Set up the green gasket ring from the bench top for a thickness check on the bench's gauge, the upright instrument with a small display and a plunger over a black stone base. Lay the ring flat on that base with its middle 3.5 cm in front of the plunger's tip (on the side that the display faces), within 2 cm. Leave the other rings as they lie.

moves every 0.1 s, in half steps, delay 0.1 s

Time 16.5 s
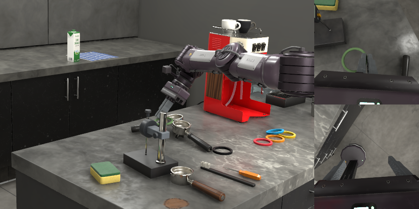C516 R723578650500600500600500504110e743505574 L508638687447581476459501591004e561573620

L460510443500464504500e475534481
L462512441498466504500e481532483
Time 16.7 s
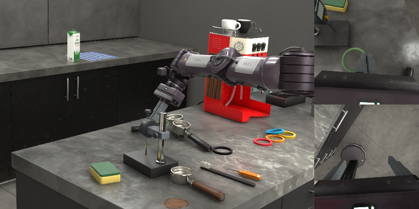C516 R723578650500600500600500504110e743504574 L503639681451580466443500582004e558576618

L466516441498474502500e475536477
L470518443500480502500e471542471
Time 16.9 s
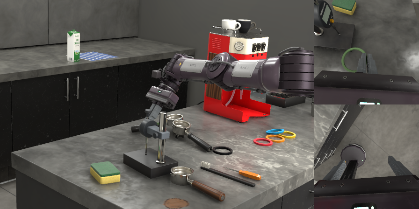C516 R723578649500600500600500504110e743504574 L498641675455579459433500574004e555580616

L475518451e477538473
L485514464e485528480
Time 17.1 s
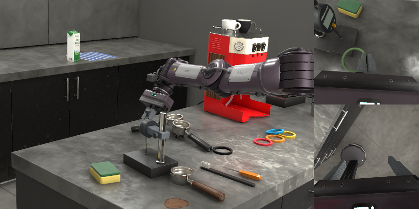C516 R723578650500600500600500504110e743504574 L494643670458579455427500568004e551585612

L495506478e494510492
L502500490e504500502
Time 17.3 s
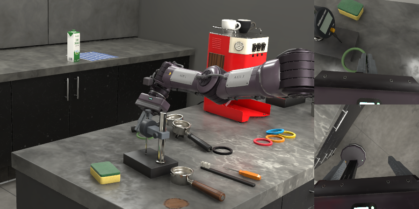C516 R723578649500600500600500504110e743505574 L492645666458579455426500568004e549589609

Le506494506
hold
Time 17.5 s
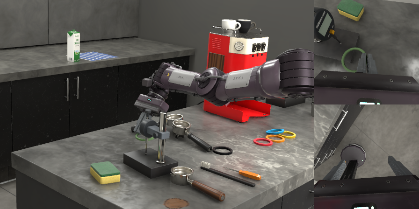C516 R723578649500600500600500504110e743504574 L491646665458579455426500568004e548589609

L504496494500500500500
L502498490
